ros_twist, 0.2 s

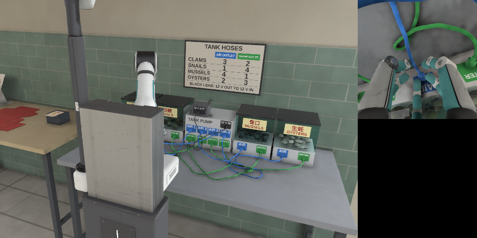R 654 219 48, 44 0 -90, 87 27 42, 37, tips 0 -28 146, 27 -8 146, 16 22 146, -15 19 145, -27 -8 146. Base. Camera -838 -469 751, 88 32 -34, 35 -94 2

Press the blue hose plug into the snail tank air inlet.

twist: {linear: {x: 0.002, y: -0.001, z: -0.009}, angular: {x: -0.03, y: -0.03, z: 0.00}}
gripper: {position: 0.043}
thumb: {thumb_x: 0.000, thumb_y: 0.000, thumb_z: 0.000}
index: {index_x: 0.000, index_y: 0.000, index_z: 0.000}
middle: {middle_x: 0.000, middle_y: 0.000, middle_z: 0.000}
ring: {ring_x: -0.006, ring_y: 0.008, ring_z: 0.003}
little: {little_x: 0.000, little_y: 0.000, little_z: 0.000}
cmd_vel: {linear: {x: 0.000, y: 0.000}, angular: {z: 0.00}}
